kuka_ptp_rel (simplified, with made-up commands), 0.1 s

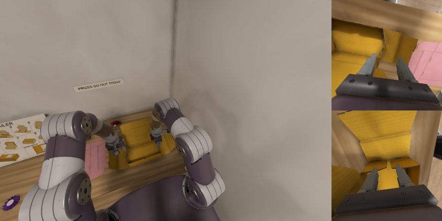R joints -11 37 37 85 0 21 -80, 446 -117 84, 1 0 -100, -100 -1 -1, 50. L joints -7 28 28 98 1 25 6, 435 142 155, 1 -1 -100, 0 100 -1, 58. Torso joints 784. Base. Camera 19 -28 863, 66 -25 -71, -35 -94 0

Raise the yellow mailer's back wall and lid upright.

R: GRIP(50.1)
L: PTP_REL {A1 4.21, A2 0.06, A3 0.04, A4 -0.09, A5 0.41, A6 0.13, A7 -4.60}
